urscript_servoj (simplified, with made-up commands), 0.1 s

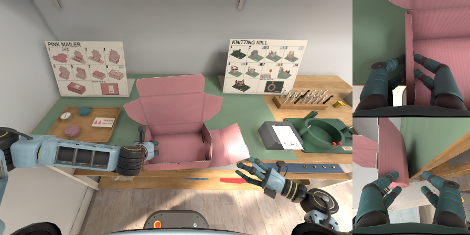R joints -38 4 35 117 -80 80 -96, 313 -256 840, 60 77 -24, -8 -24 -97, 45, tips 18 -32 131, 19 29 131, -19 29 131, -19 -30 131. L joints 70 48 -108 134 -160 81 9, 401 125 829, 60 -1 -80, -1 -100 1, 6, tips 19 11 128, 19 -11 129, -19 -9 128, -19 13 128. Torso joints 677. Base. Head 0 51. Camera 124 1 1372, 63 0 -78, 0 -100 0
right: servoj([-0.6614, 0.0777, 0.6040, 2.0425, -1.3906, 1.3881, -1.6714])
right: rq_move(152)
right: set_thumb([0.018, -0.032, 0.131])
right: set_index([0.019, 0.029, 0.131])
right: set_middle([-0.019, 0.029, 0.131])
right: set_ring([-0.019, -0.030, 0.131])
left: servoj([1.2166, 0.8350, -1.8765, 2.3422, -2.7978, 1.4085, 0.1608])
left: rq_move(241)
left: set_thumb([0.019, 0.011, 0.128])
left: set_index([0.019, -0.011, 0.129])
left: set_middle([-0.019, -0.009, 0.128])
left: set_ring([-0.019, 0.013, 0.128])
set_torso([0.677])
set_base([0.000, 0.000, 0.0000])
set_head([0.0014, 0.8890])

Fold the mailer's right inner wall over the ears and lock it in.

right: servoj([-0.5415, 0.3310, 0.5135, 2.1142, -1.4269, 1.5133, -1.5066])
right: rq_move(125)
right: set_thumb([0.018, -0.040, 0.131])
right: set_index([0.019, 0.034, 0.131])
right: set_middle([-0.019, 0.034, 0.131])
right: set_ring([-0.019, -0.034, 0.131])
left: servoj([1.2021, 0.8193, -1.8914, 2.3252, -2.8422, 1.4140, 0.1774])
left: rq_move(255)
left: set_thumb([0.019, 0.009, 0.128])
left: set_index([0.019, -0.006, 0.126])
left: set_middle([-0.019, -0.006, 0.126])
left: set_ring([-0.019, 0.010, 0.127])
set_base([0.000, 0.000, -0.0005])
